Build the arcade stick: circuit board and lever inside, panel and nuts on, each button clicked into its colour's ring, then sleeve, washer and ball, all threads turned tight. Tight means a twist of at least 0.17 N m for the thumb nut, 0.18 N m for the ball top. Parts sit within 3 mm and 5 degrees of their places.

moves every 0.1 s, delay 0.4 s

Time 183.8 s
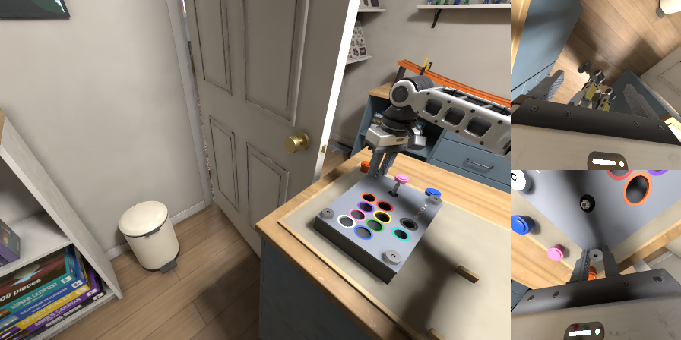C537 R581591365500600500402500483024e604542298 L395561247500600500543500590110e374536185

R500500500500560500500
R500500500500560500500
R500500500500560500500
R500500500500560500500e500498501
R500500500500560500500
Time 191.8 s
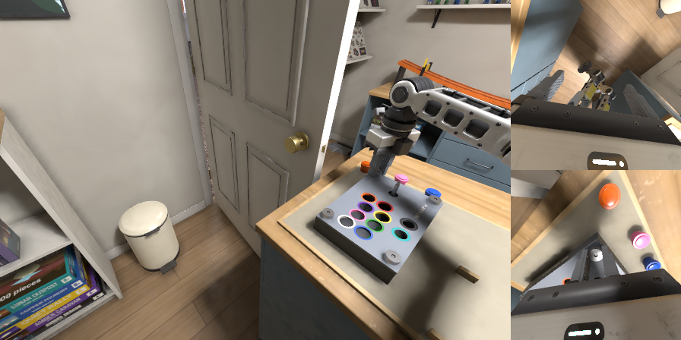C537 R581591366500600500596500526022e604544298 L395561247500600500543500590110e374536185

R500500500500560500500e500497501
R500500500500561500500
R500500500500561500500
R499500500500560500500
R499500500500560500500
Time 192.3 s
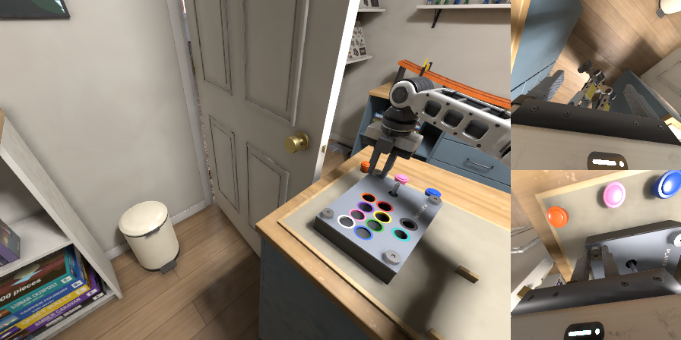C537 R581592366500600500557500418022e604544298 L395561247500600500543500590110e374536185

R499500500500560500500
R500500500500556500500
R500500500500535500500
hold
R500500500500502500500
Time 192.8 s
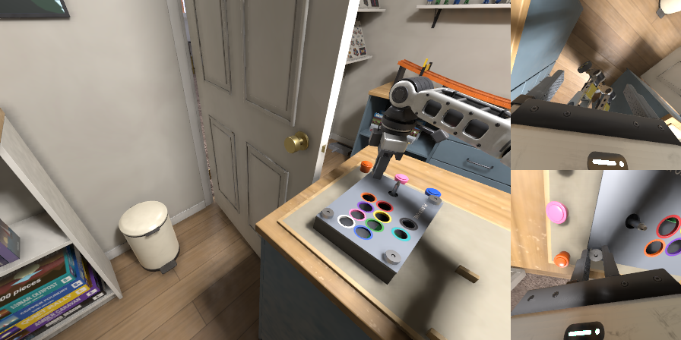C537 R581591365500600500450500414022e604544298 L395560247500600500543500590110e374536185

hold
hold
R500500500500500500510
hold
hold
hold
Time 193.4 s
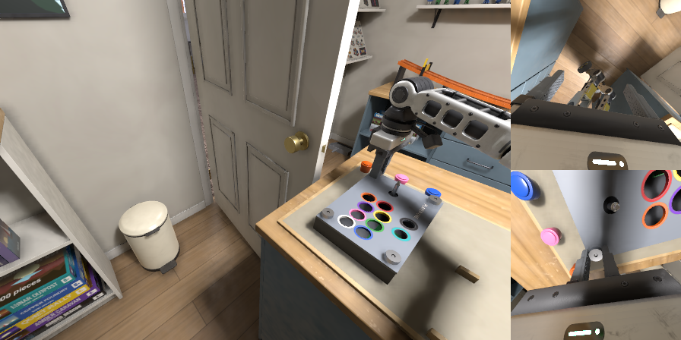C537 R581592365500600500418500442022e604545298 L395560247500600500543500590110e374536185

R500500500500496500500
R500500500500475500500
R500500500500452500500e501495500
R500500500500442500500
R500500500500441500500
R500500500500440500500
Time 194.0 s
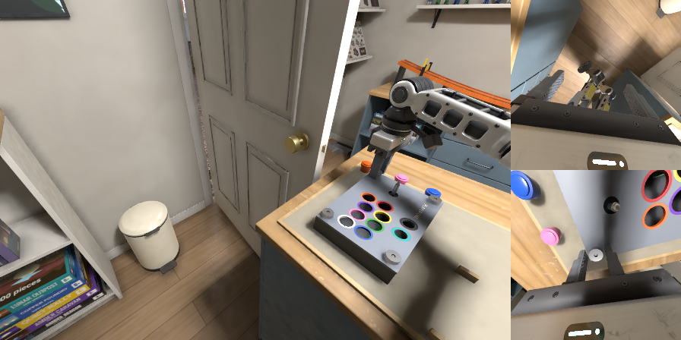C537 R581592365500600500420500440032e604545298 L395560247500600500543500590110e374536185

R500500500500440500500
R500500500500440500500
R500500500500440500500
R500500500500440500500
R500500500500440500500
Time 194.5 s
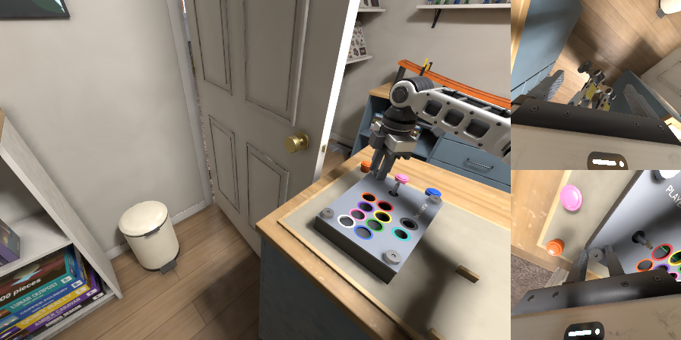C537 R581591366500600500508500400032e604544297 L395560247500600500543500590110e374536185

R500500500500440500500e500496501
R500500500500440499500
R500500500500440499500
R500500500499440500500
R500500500499440500500
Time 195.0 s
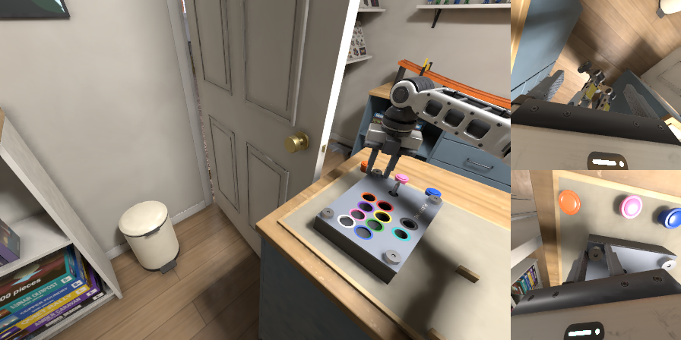C537 R581591365500600500589501454032e604544297 L395560247500600500543500590110e374536185

R500500500500440500500
R500500500500440500500
R500500500500440500500
R500501500500440500500e501496500
R500500500500440500500
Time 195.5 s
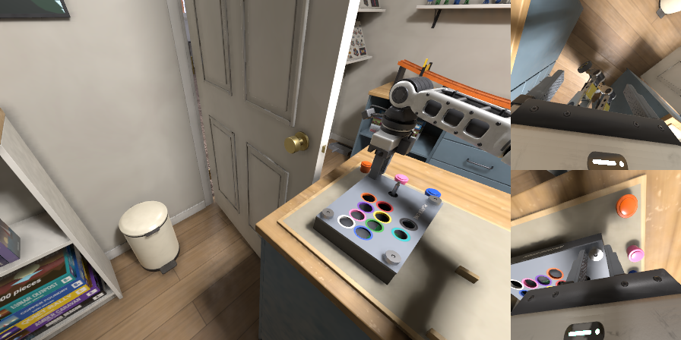C537 R581592365500600500573500569032e604544298 L395561247500600500543500590110e374536185

R500499500500440500500
R500500500500440500500
R500500500500440500500
R500500500500440500500
R500500500500440500500
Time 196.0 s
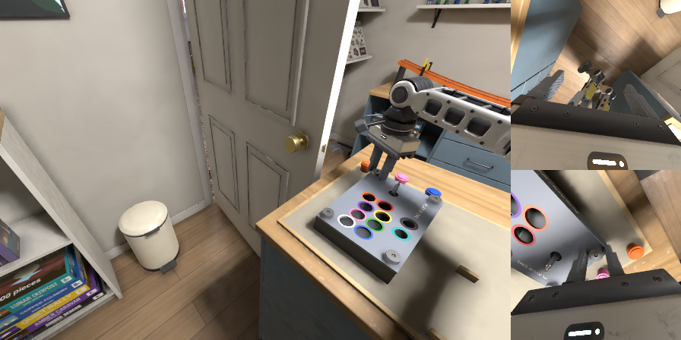C537 R581591366500600500470500595032e604542298 L395560247500600500543500590110e374536185

R500500500500444500484
R500500500500465500500
R500500500500487500500
hold
R500500500500505500500
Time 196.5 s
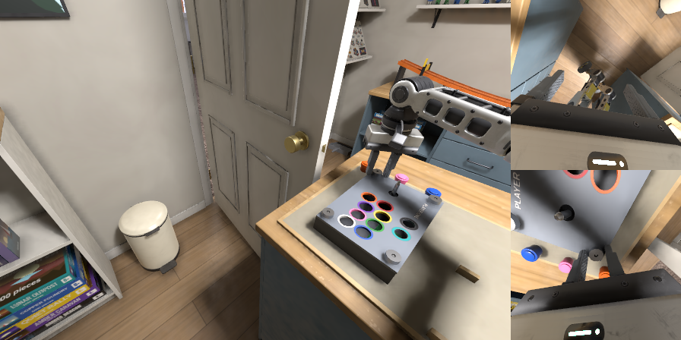C537 R581591365500600500403500525032e604543297 L395560247500600500543500590110e374536185

R500500500500526500491e500496501
R500500500500547500500
R500500500500557500500
R500500500500560500500
R500500500500560500500
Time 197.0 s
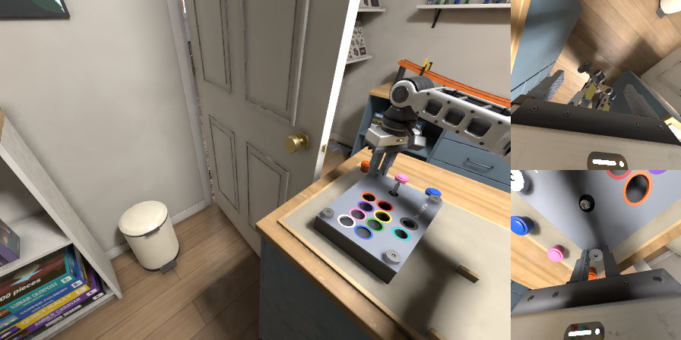C537 R581591365500600500401500485024e604543297 L395560247500600500543500590110e374536185

R500500500500560500500
R500500500500560500500
R500500500500560500500
R500500500500560500500e501497499
R500500500500560500500
